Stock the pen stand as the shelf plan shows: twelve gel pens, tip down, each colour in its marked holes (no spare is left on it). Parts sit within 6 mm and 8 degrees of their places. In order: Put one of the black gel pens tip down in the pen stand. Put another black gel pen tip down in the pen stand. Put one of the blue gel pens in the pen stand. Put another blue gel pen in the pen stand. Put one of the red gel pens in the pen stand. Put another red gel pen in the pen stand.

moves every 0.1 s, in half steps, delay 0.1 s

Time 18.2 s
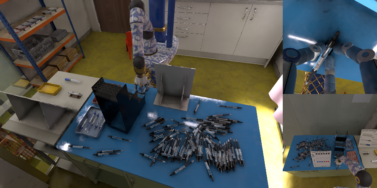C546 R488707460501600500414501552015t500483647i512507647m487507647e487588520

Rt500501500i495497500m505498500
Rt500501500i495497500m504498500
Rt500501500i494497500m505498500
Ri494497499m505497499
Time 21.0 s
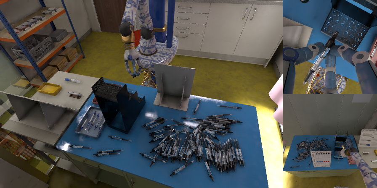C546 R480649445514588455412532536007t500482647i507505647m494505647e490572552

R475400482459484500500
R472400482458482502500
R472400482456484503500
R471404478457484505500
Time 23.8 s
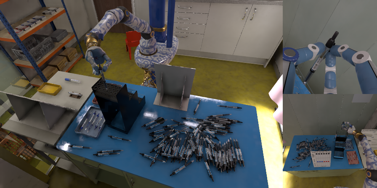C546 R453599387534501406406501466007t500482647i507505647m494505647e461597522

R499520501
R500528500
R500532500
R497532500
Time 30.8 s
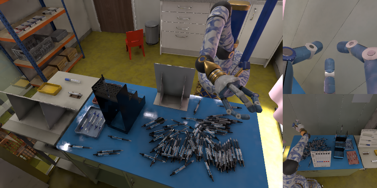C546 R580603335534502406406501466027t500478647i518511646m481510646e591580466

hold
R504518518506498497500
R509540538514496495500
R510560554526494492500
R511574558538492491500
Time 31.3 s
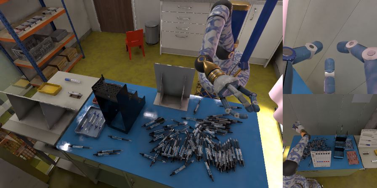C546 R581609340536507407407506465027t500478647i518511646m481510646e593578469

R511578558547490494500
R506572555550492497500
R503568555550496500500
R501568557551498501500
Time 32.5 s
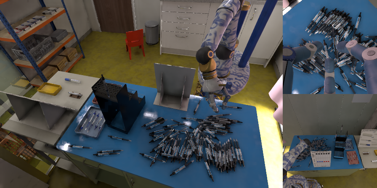C546 R580658380524584451404527498027t500478647i518511646m481510646e607572474

R487574565544532514500
R486574563544534514500
R483576563541534514500
R483580566539534515500
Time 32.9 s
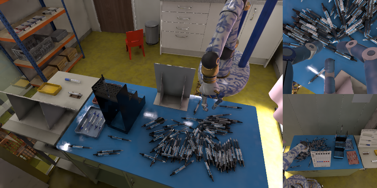C546 R577674395507597475405514526027t500478647i518511646m481510646e608573471

R483582563535530514500
R486578558529526513500
R488564545521518510500
R492548530514510506500
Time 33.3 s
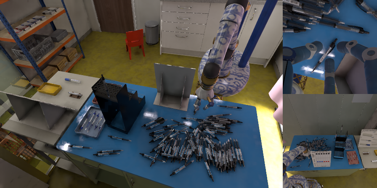C546 R573691409495600498412497547027t500478647i518511646m481510646e606576464

R497526514
R498508504
R500500500501500501500
R500500500
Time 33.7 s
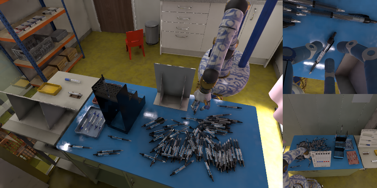C546 R572696411494600502413493549027t500478647i518511646m481510646e606577462

hold
R500500503
R498510510
R497522520500498500500
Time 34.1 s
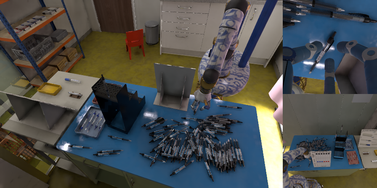C546 R572696412493600503413493549027t500478647i518511646m481510646e605577462

R497530523
R495534521500498500500
R497534514
R498530504
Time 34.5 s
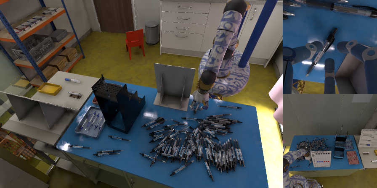C546 R572703416494600503412493548027t500478647i518511646m481510646e603578460

R500522500
R500516500
R500508500
hold
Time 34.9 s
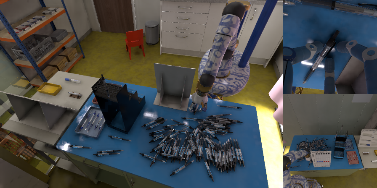C546 R572707416494600502412493547026t500479646i518511646m481510646e602579458

Rt500503501i496497500m504498500
hold
Rt500503501m504498500
Rt500505500i496498500m504498500
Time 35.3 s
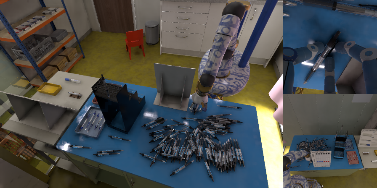C546 R572706416494600502412494547020t500481647i515509646m484509646e602579458

Rt500505500i496498500m504498500
Rt500505500i496498500m504498500
Rt500499500i500499500m505497500
Rm505497500
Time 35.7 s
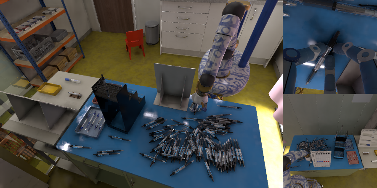C546 R572706416494600502412494548014t500484647i513508647m488508647e602579458

Rm505497500
Rm505496499
Rm506496499
Rm506496499
Rt500502500i497498499m503497498
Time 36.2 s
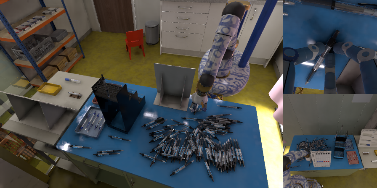C546 R572706416494600503412493548013t500482646i513507647m492506648e602579458

Rt500505498i493496496m507495495
R500500500i492496496
R500490500t500506498
R500466500i497497499m506493496
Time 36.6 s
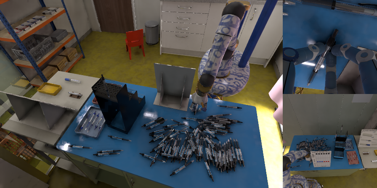C546 R572706417494600503412493547007t500483646i508505644m494506647e602579458

R500440500i497498499m506494496
R500442500
R500472500
R500494500
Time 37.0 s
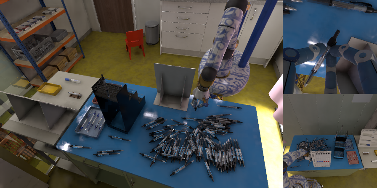C546 R572696416493600502412493547007t500484646i507505644m494506647e606575464

hold
hold
R499480482501490499500
R497456462501476499500
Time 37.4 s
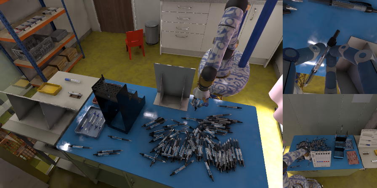C546 R572694415494600503411493545007t500484646i507505644m494506647e606575464

R493434443503458500500
R489422430504444502500
R483416427506434503500
R479414432507430507500
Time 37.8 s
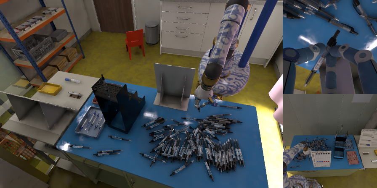C546 R569679401492600503401492508007t500484646i507505644m494506647e606576464

R475414439508426512500
R470414445510424516500
R466416452515422519500
R463416458521422522500
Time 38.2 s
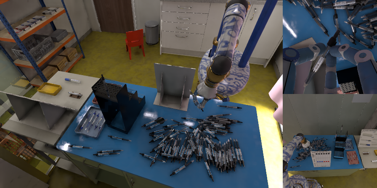C546 R562660390481598503413484454007t500484646i507505644m494506647e605577461

R458418465528426523500
R455420471532428525500e487516474
R453422476538430525500
R448424483543434525500
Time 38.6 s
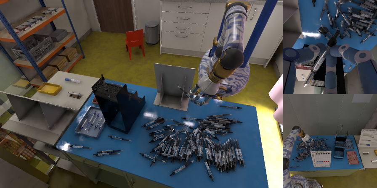C546 R552643383462592509452489413006t500484646i507505644m494506647e603580455

R445426486550436524500
R444430490556436521500
R442434494559438518500
R441438498559440516500
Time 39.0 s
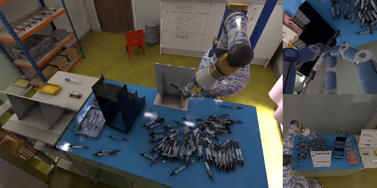C546 R540627381444580519497522402006t500484646i507505644m494506647e600586447

R438442501562442513500
R436446505566442512500
R438450507568442510500
R439452508569444509500
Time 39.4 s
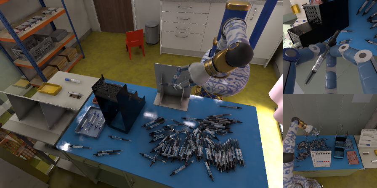C546 R527615382429566526532563429006t500484646i507505644m494506647e598591442

R438456510572446509500
R435460510572448509500
R436464511572450509500
R438466510573450510500
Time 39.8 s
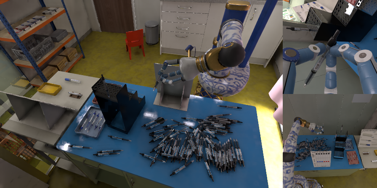C546 R513606384416549526546587485006t500484646i507505644m494506647e596591443

R439468511573450510500
R437472513575452512500
R435474512575454515500
R435478510575456517500
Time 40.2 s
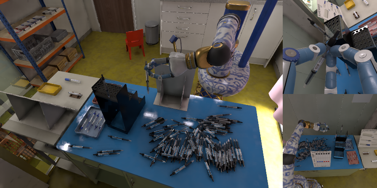C546 R499599386406530516534581548006t500484646i507505644m494506647e595586449

R433480511573458522500e492478544
R428482511571458526500
R422486508571460529500
R418490506570464530500
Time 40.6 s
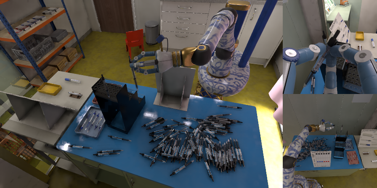C546 R484595388400509498502547588006t500484646i507505644m494506647e593583456

R415496503563470531500
R417502499556474530500
R432510495540482522500
R449516496524490513500
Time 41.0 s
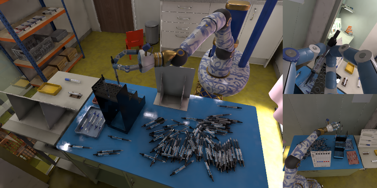C546 R467594387402494481481508598006t500484646i507505644m494506647e586587456

R473512495511494506500
hold
hold
hold
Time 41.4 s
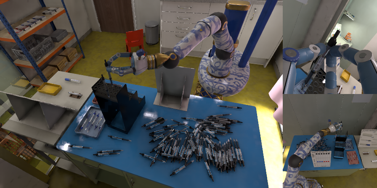C546 R464596387403492478478502598006t500484646i507505644m494506647e584588456

R492512491500500503500
R488520484501500504500
R489522486
R496518493501500501500
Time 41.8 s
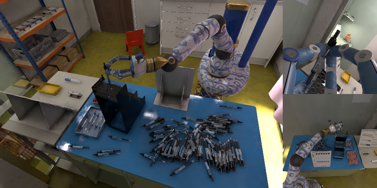C546 R462599385403491478478501598006t500484646i507505644m494506647e582591453

R499516499
R499518499
R500522500
R500528500
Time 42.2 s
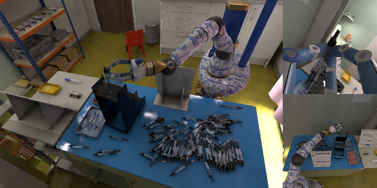C546 R462603384403491478478501598006t500484646i507505644m494506647e581592453

R499530501e490506501
R499532501
R499528501
R499522499
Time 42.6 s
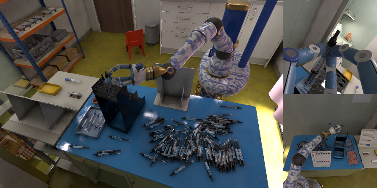C546 R461610384403491478478501598006t500484646i507505644m494506647e580593452

R500514500
R500508500
hold
hold
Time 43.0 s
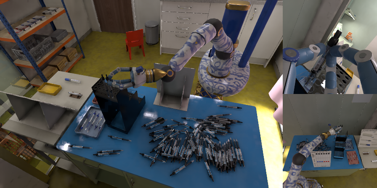C546 R461612384403491478478501598006t500484646i507505644m494506647e579594452

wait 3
Rt500503498i499499499m505495496
Rt500500499i504502500m498499498
Rt500496500i510505501m490503499
Rt500495501i511506502m488504500
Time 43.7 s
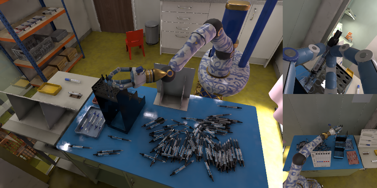C546 R461612384403491478478501598011t500483646i510506644m492507646e579594452

Rt500495501i510505503m488504501
Rt500497501i505502502m493503501
R506496503t500499500m498501500
R515490505
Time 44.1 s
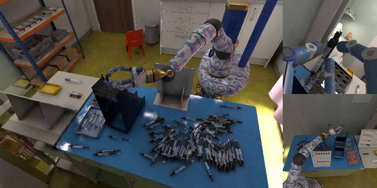C546 R462612384403491478478501598028t500478647i519511647m481511647e580594452

R530482508
R542478510
R562474516
R586474521
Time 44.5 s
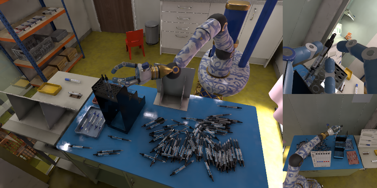C546 R471607387403490478478501597027t500478647i519511647m481511646e587587456

R597482524
R596496522
R579506519
R560506514
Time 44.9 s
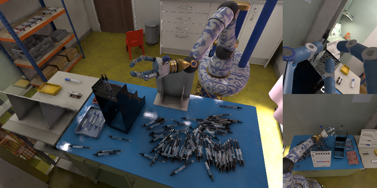C546 R491605391403490477477500597027t500478647i519511647m481511646e599578463

R538504508
hold
R503500500
hold
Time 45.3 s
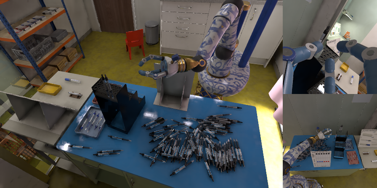C546 R496606392403490478478500597027t500478647i519511647m481511646e602576465

hold
B500498500
B501492500
B502482500
B503473500
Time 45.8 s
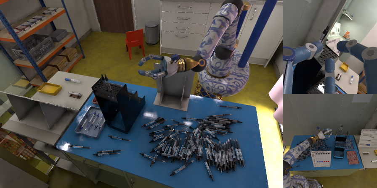C546 R494605393403490478478500597027t500478647i519511647m481511646e598576466

B504464500
B505456501
B505450501
B505445500
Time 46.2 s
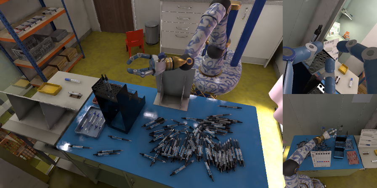C546 R478606398403490478478500597027t500478647i519511647m481511646e581576471

R500500500 B506441500
B507438500
B506438500
B506440501
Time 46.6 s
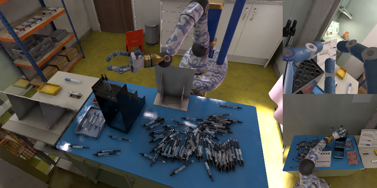C546 R453606405403490478478500597027t500478647i519511647m481511646e556576479

B506443501
B506446500
B505452500
B504459501
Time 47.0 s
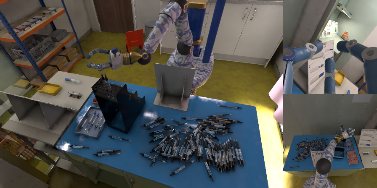C546 R430606413403490478478500597027t500478647i519511647m481511646e534576486

B503467500
B502476500
B502485500
hold
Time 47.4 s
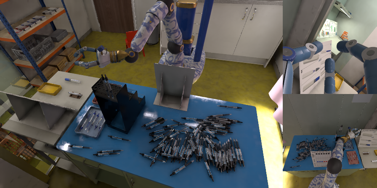C546 R418606416403490477477500597027t500478647i519511647m481511646e524576490

hold
hold
hold
hold
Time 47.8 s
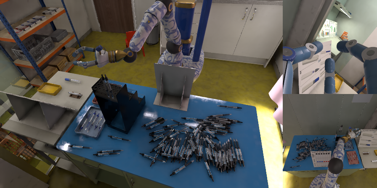C546 R418606417403490478477500597027t500478647i519511647m481511646e524576490

hold
R523484492500500497500
R551470482497500494500
R581458470490498487500
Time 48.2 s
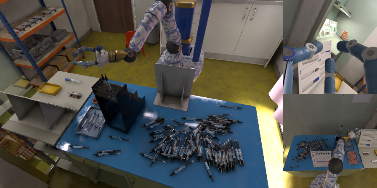C546 R421604415403492478477501597027t500478647i519511647m481511646e527575491

R599456461482496478500
R610460459471496472500
R616468462464498468500
R618480465460502464500
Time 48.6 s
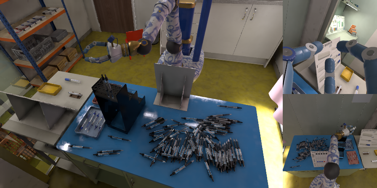C546 R443595407403503476477520595027t500478647i519510647m481511646e536572496

R620486469456504459500
R618494473452506458500
R618502479449510455500
R618510482446516455500
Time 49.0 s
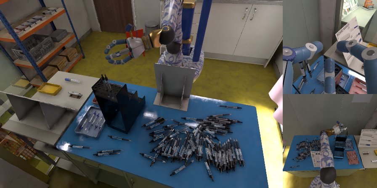C546 R468594401406523474491556583027t500478647i519510647m481511646e541571498

R618516485446520455500
R615524487446524455500
R613528492446528455500
R612534496447532456500
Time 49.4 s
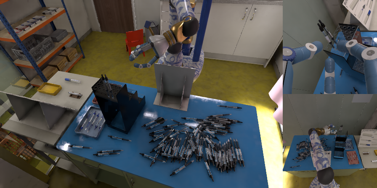C546 R494598398413542474524581553027t500478647i519510647m481511646e544571496

R613538497450536456500
R610542500453538456500
R609546501454540458500
R609550504459542459500
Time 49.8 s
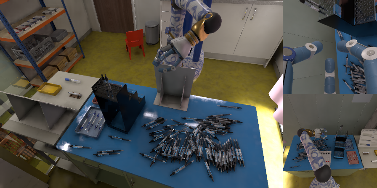C546 R518607398423559476558581512027t500478647i519510647m481511646e547572492

R609552507460544461500
R604556508463546461500
R603558510464548462500
R603562510467550462500
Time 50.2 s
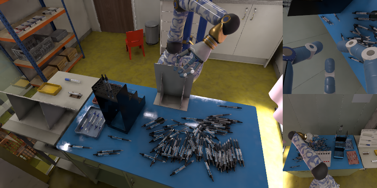C546 R542618400434573480575559469027t500478647i519510647m481511646e550574487

R602564511468552464500
R599566511471556464500
R597568512474558464500
R596568514474558464500
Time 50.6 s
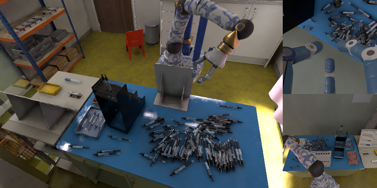C546 R565632403447584485566529431027t500478647i519510647m481511646e555577481

R594570515475560465500
R590572516480564467500
R590574516481566466500
R589574515482568467500
